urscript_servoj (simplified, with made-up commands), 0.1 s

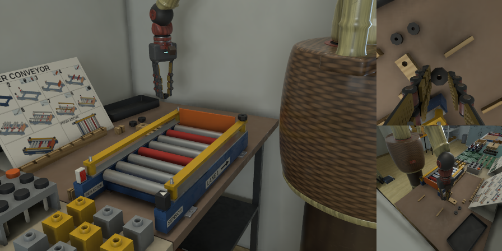R joints -7 47 34 58 0 39 15, 728 82 140, 2 0 -100, -14 -99 -1, 29. Torso joints 415. Base. Camera -318 766 487, 74 -56 -36, -61 -79 -2
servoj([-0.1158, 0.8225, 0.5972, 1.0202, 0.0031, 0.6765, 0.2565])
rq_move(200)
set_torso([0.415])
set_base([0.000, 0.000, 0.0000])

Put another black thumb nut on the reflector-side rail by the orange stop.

servoj([-0.1398, 0.6862, 0.6643, 1.1576, -0.0007, 0.6217, 0.2485])
rq_move(255)
set_base([0.000, 0.000, -0.0002])
